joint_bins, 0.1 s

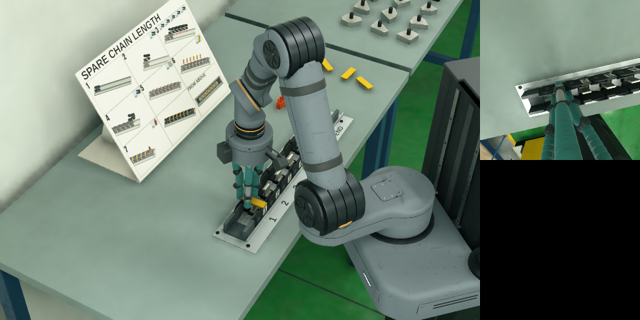R joints -8 84 22 130 -7 31 -69, 290 -252 43, 1 -2 -100, -26 -97 2, 21. Torso joints 717. Base. Camera 639 940 1272, -20 -72 -67, -96 27 0

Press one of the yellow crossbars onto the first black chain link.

128 128 127 128 128 129 128 24 128 128 128 128
